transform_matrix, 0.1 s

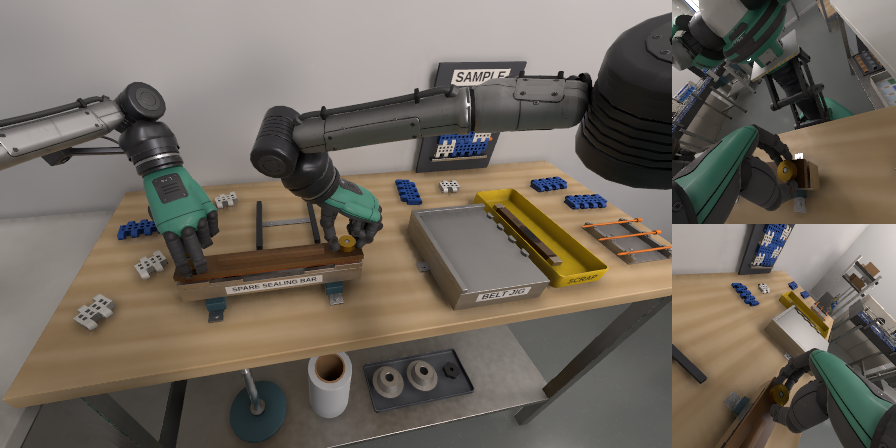R 516 -122 949, 0 1 -100, 18 -98 -1, 26, tips 14 25 125, 24 66 125, 6 66 125, -10 43 56, -22 42 51. L 517 129 946, 1 0 -100, 90 43 1, 26, tips 14 -24 124, 24 -66 126, 5 -65 125, -10 -43 56, -22 -42 51. Base. Head -12 31. Camera 149 -18 1294, 76 -17 -63, -20 -98 3
right matrix: 0.984 0.178 0.005 0.516 0.178 -0.984 0.010 -0.122 0.007 -0.009 -1.000 0.949; gripper: 0.026; thumb: 0.014 0.025 0.125; index: 0.024 0.066 0.125; middle: 0.006 0.066 0.125; ring: -0.010 0.043 0.056; little: -0.022 0.042 0.051
left matrix: -0.428 0.904 0.013 0.517 0.904 0.428 -0.003 0.129 -0.008 0.010 -1.000 0.946; gripper: 0.026; thumb: 0.014 -0.024 0.124; index: 0.024 -0.066 0.126; middle: 0.005 -0.065 0.125; ring: -0.010 -0.043 0.056; little: -0.022 -0.042 0.051
base: 0.000 0.000 0.000
head: -0.202 0.549

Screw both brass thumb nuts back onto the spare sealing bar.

right matrix: 0.890 0.455 0.002 0.515 0.455 -0.890 0.011 -0.122 0.007 -0.009 -1.000 0.948; gripper: 0.037; thumb: 0.015 0.019 0.124; index: 0.024 0.073 0.125; middle: 0.006 0.073 0.125; ring: -0.010 0.042 0.059; little: -0.021 0.040 0.053
left matrix: -0.671 0.742 0.013 0.517 0.742 0.671 0.001 0.131 -0.008 0.010 -1.000 0.946; gripper: 0.038; thumb: 0.015 -0.019 0.124; index: 0.024 -0.074 0.126; middle: 0.006 -0.074 0.125; ring: -0.010 -0.041 0.059; little: -0.022 -0.041 0.053
